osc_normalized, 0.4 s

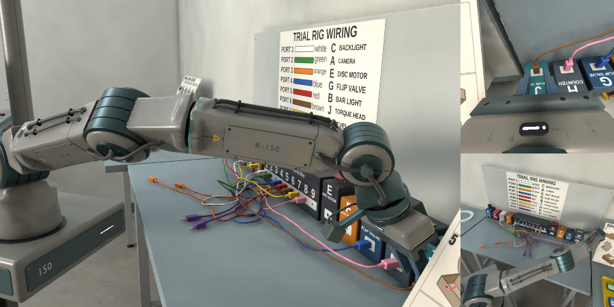R 849 -1 917, 40 31 -86, -60 80 1, 27. Base. Camera 768 -618 1237, -33 91 -24, 94 34 0

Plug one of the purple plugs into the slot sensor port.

[-0.357, 0.104, 0.072, -0.008, 0.008, -0.503, 0.46, -0.003, 0.000, -0.003]
